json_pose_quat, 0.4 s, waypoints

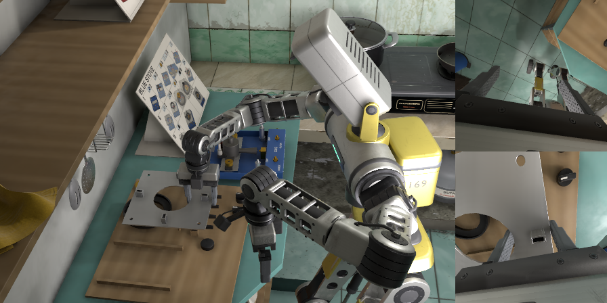R 452 -187 117, -1 1 -100, -97 25 1, 64. L 341 249 321, 0 0 -100, 0 -100 0, 110. Base. Camera 467 1188 1338, -6 -79 -61, -99 11 -5
{"right": {"position": [0.452, -0.187, 0.117], "rotation": [0.001, 0.611, -0.792, -0.005], "gripper": 0.064}, "left": {"position": [0.341, 0.249, 0.321], "rotation": [0.001, 1.000, 0.001, 0.000], "gripper": 0.110}, "base": [0.000, 0.000, 0.000]}

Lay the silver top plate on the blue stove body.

{"right": {"position": [0.370, -0.309, 0.119], "rotation": [-0.003, 0.618, -0.786, 0.002], "gripper": 0.054}, "left": {"position": [0.340, 0.250, 0.321], "rotation": [0.000, 1.000, 0.001, 0.000]}}
